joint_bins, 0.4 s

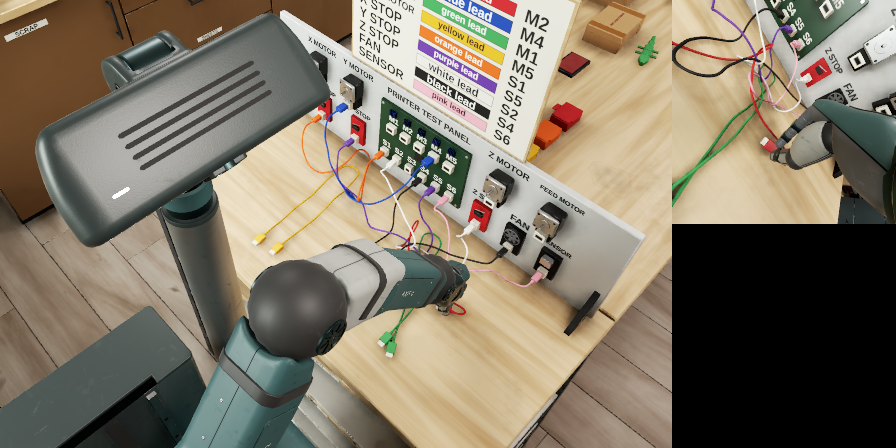R joints -94 31 108 6 -14, 16 569 32, 15 -1 -99, -26 96 -5, 0, tips 15 36 125, 16 57 126, 6 44 74. Torso joints 612. Base. Camera 296 27 1009, -45 42 -78, 69 73 -1

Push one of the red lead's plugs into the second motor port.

128 131 126 127 128 0 128 128 128 128 128 128 128 128 128 128 128 128 128
